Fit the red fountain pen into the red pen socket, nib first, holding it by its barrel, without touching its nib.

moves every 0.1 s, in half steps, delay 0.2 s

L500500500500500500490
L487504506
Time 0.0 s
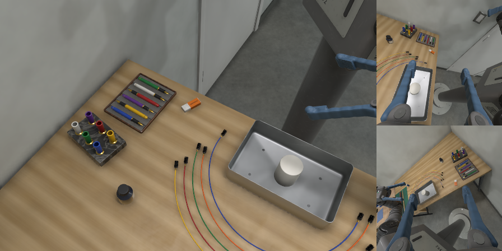C556 R535600443468567433438538568124e519607542 L567628359440557556556480580124e636667306

L466514516497500500480
L438524532495500497500
L415534545492500497488
L400540552492500497500
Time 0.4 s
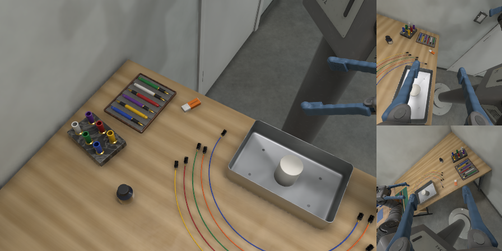C556 R535600443468567434438538568124e519607542 L564630361440558556556480581104e635667306

L394544555492500499490e456450477
L393544556493500498500e442450479
L391544558493500498490e423458487
L391546558493500498500e399476500
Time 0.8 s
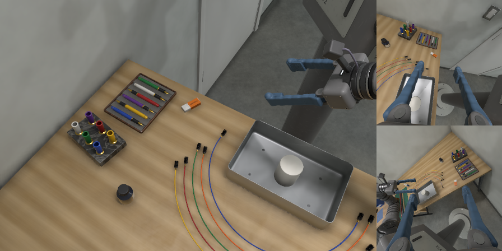C556 R535600443468568434438538569124e519607542 L548636368442562553556483581084e630658301

L391546558492500499489e384502516
L391548558492500499500
L391548558492500499490
L393550556493500498500
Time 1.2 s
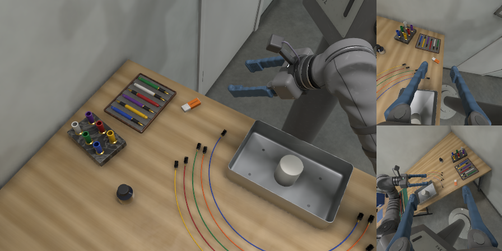C556 R535600443468568434438538569124e519606542 L527645380444566550556486582063e613652300

L393550556493500498489
L393552556492500499500
L393554556490500498490
L395558556490500498500
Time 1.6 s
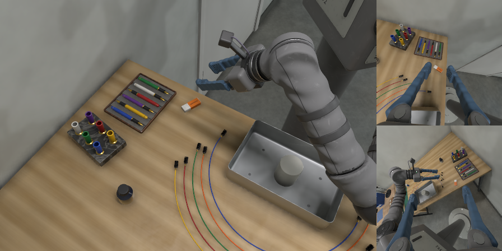C556 R535600443468568434438538569124e519606542 L508654389446570547556488582043e593656308

L397560555490500498489
L398564554490500498500e424518571
L400568552490500498490
L403574550489500496500
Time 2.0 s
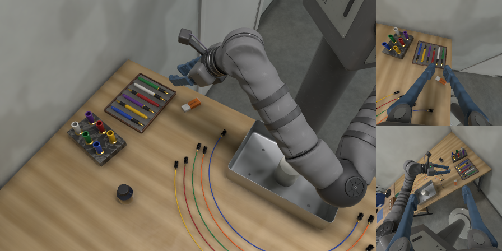C556 R535600443468568434438538569124e519607542 L489664399448574543556492582022e576658318

L407578549489500496500
L415586545488500495500
L423596540485500495500
L444594530486500496500e465504551
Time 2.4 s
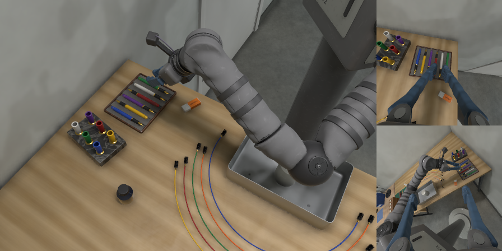C556 R535600443468568434438538569124e519607542 L472677407451578539557495582013e564660331

L465580520490500498500e482506531
L484554509
L494528502
hold
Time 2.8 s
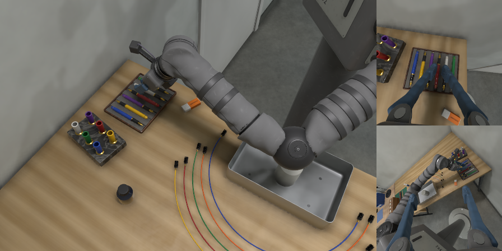C556 R535600443468568434438538568124e519607542 L463693412453582533557500582013e557661341

hold
hold
L502514499
L503526500
L504536499
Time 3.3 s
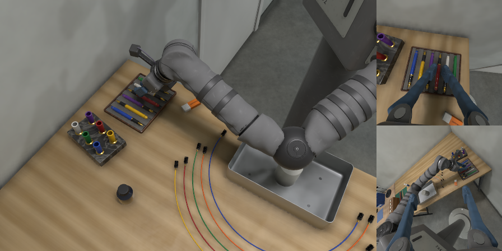C556 R535600443468567433438538568124e519607542 L462695413453582533557500582013e557662342

L503532500
L502530499
L500526500
L500522500
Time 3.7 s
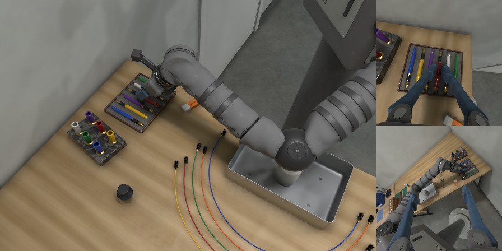C556 R535600443468567433438538568124e519607542 L463700412453582533557500582013e559664342

L500516500
L500514500500498500500
L500516500
L500516500499500498495
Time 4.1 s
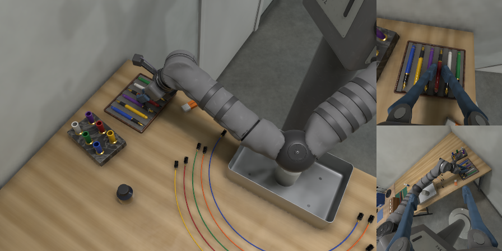C556 R535600443468567433438538568124e519607542 L463703412453582533557500582013e560666342

L500516500499500498500
hold
hold
hold
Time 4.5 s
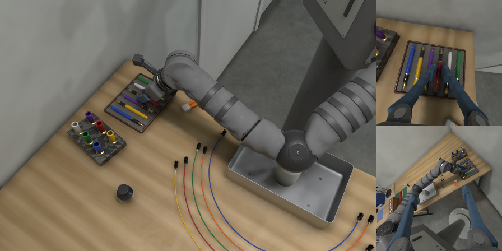C556 R535600443468567433438538568124e519607542 L463703412452582533557500582013e560666342

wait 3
L502514499
L502506499
L502494499
L502470499
L500446500
L499448498
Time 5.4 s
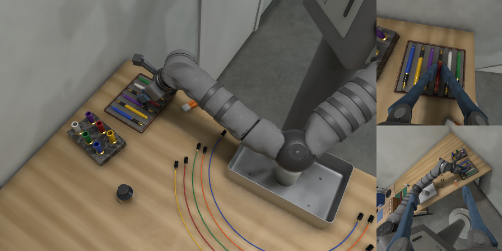C556 R535600443468567433438538568124e519607542 L463703412453582532557500583009e560666342

L500472500
hold
hold
hold
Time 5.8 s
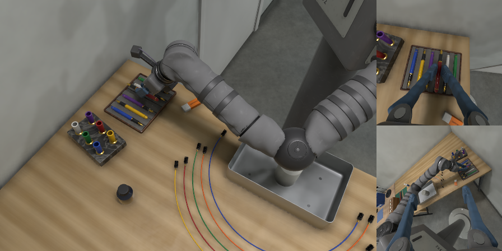C556 R535600443468567433438538568124e519607542 L463696412453582532556500583009e558662341

L499490498494504502500
L496478495485510507500
L493466492476516513500
L491458489469522516500
L490456485465524515500e478430487
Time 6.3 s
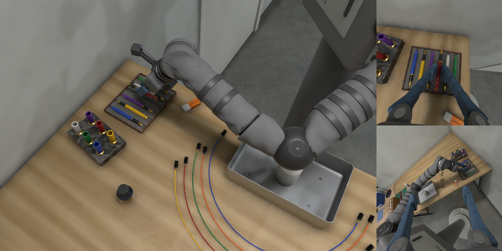C556 R535600443468567433438538568124e519607542 L463694412452582531558504581009e557660341

L488456484462526514500e478424490
L486460481462524514500
L483462480462524512500
L482464479462524512500e482428500
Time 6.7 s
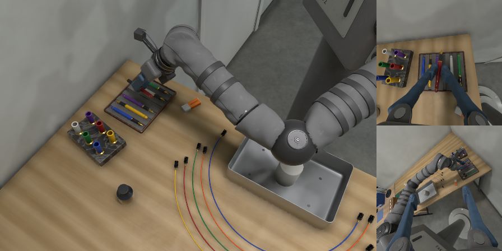C556 R535600443468567434438538568124e519607542 L461687410448583521568525569009e554649339

L480466477461524510500e483424502
L480470477460526508500e485430505
L479472476461524507500
L479474476460524506500
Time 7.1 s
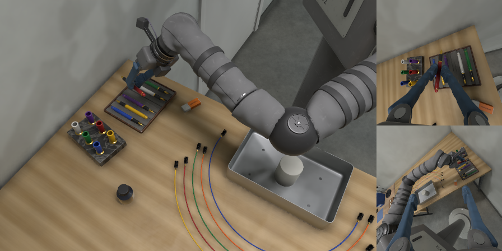C556 R535600443468568434438538568124e519607542 L458680406444582509574545550009e551637339

L479476473460524506500
L478478472460524503500
L476480473460524503500e489438518
L476482473459522501500
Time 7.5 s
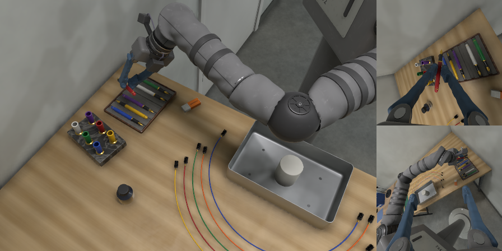C556 R535600443468568434438538568124e519607542 L454676402441581498578557526009e548628341

L476482473459522501500
L478486472459522499500
L477488470458522497500
L477490470458522497500
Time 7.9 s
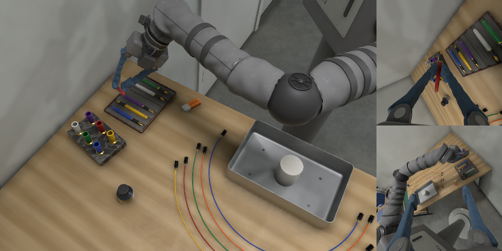C556 R535600443468568434438538568124e519607542 L450673397439578486579561499009e546618344

L476492473459522496500
L478494474458520494500
L479498476458520494500e490460538
L479498476457520493500e490460540
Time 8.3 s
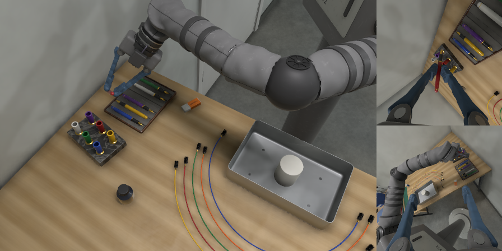C556 R535600443468568434438538568124e519607542 L446671392438574475578556473009e545612349

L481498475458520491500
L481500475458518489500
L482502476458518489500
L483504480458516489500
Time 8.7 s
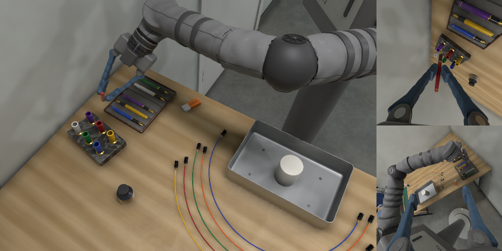C556 R535600443468568434438538568124e519607542 L442670387437569464575542450009e543606355

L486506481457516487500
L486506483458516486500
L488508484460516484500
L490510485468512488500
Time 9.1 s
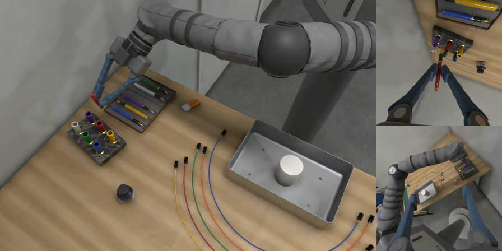C556 R535600443468568434438538568124e519607542 L439671383438563454572522434009e541605363

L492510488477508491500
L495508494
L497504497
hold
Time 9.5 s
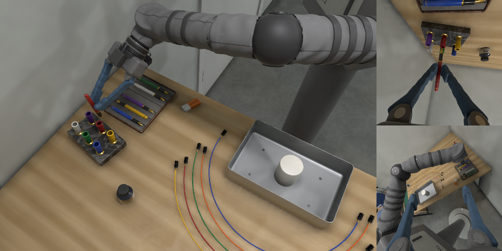C556 R535600443468568434438538568124e519607542 L437673380439558446567501425009e540605369

hold
hold
L499500498494500505500
L499500498489500509500
L497500500486500512500
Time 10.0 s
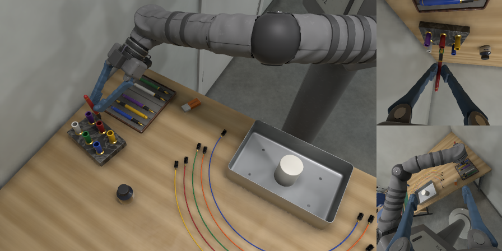C556 R535600443468567433438538568124e519607542 L437673380439557445566499425009e539606370

L497498500489500512500
hold
hold
L500500500498498501500
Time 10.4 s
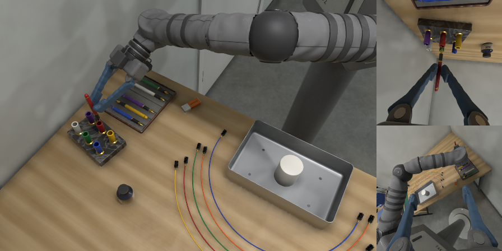C556 R535600443468567434438538568124e519607542 L436673380436550442566498425009e539606372

hold
hold
hold
hold
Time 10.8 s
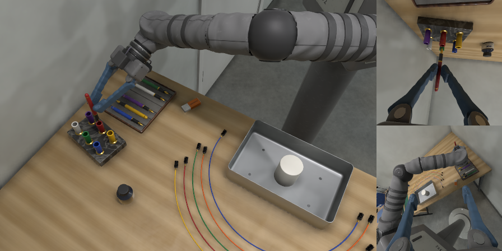C556 R535600443468567433438538568124e519607542 L436673380435548441567498426009e539607373

L500504500
L500508500500502503500
L500510500
L500512500
L500512500
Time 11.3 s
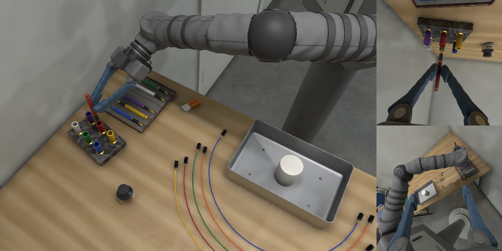C556 R535600443468567433438538568124e519607542 L436674380435547441567499425009e539607373

L500514500
L500514500
L500514500
L500512500
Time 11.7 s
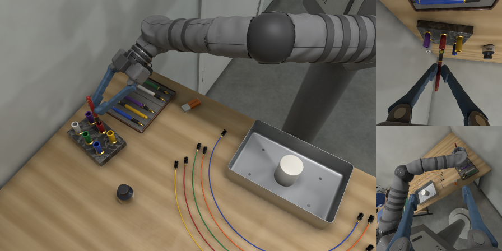C556 R535600443468567433438538568124e519607542 L436676380434547441566499425009e538608373

L500512500
L500512500
L500514500
L500514500
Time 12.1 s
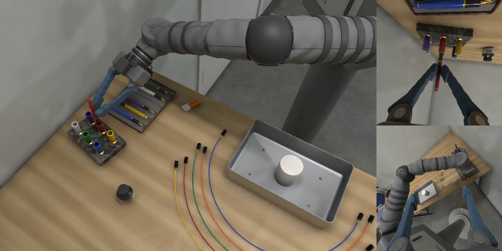C556 R535600443468567433438538568124e519607542 L436678380434547441566499425009e538610373

L500514500
L500514500
L500514500
L500512500
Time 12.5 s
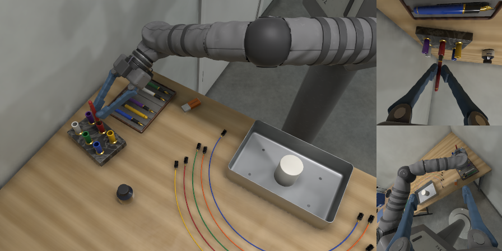C556 R535600443468567433438538568124e519607542 L436681380434547441566499425009e538611373

L500512500
L500512500
L500514500
L500512500
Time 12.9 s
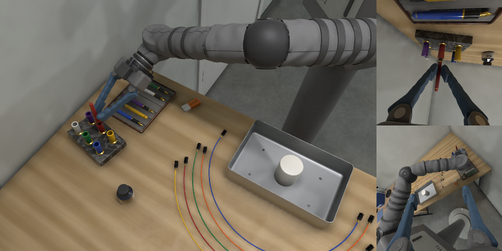C556 R535600443468567433438538568124e519607542 L436683380434547441566499425009e538613374

hold
L500504500
hold
hold
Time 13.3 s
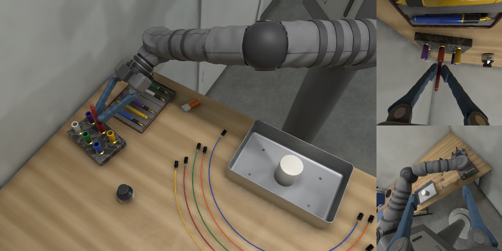C556 R535600443468567433438538568124e519607542 L436685380434546441566499425009e537614374

L500502500502500499530
hold
hold
hold
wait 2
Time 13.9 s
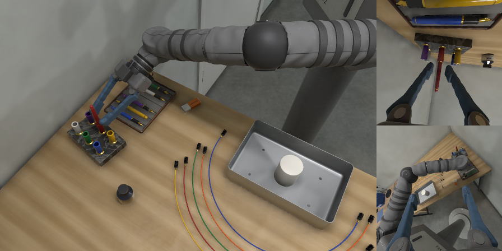C556 R535600443468567433438538568124e519607542 L436685380434547441566499425039e537614374

L505498503
L515494511
L524484522498500501530
L536474532
L544464541500498500540e505460506
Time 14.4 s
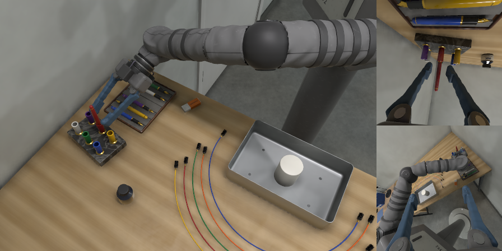C556 R535600443468567433438538568124e519607542 L437685380434547441566499425040e537613374

L549456545500498500540
L552450548500498500540
L555444548499500498540
L552444545500500497540
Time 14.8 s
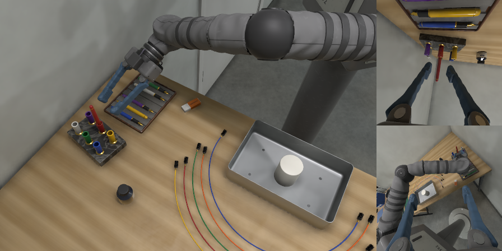C556 R535600443468567433438538568124e519607542 L444679387434547441566500425051e538607374

L543452537502500499540
L528470526500498500540
L513486512500498500540
L504494505499498498535
